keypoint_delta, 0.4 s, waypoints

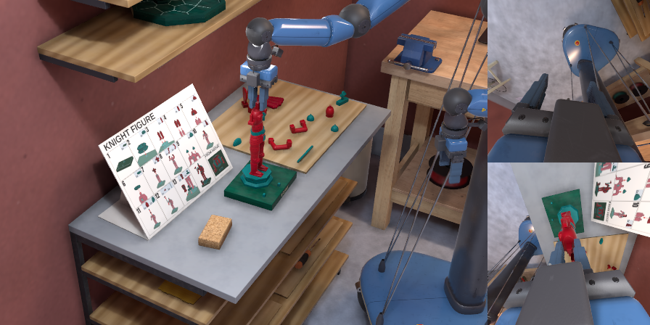R 47 1018 1766, 0 100 -1, -89 0 45, 22. L 591 1160 1644, 7 100 0, -8 1 100, 78. Base. Camera 2170, 0 57 82, 100 -1 0

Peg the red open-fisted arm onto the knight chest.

R513462545488500482483497494 L500500500 B500500500
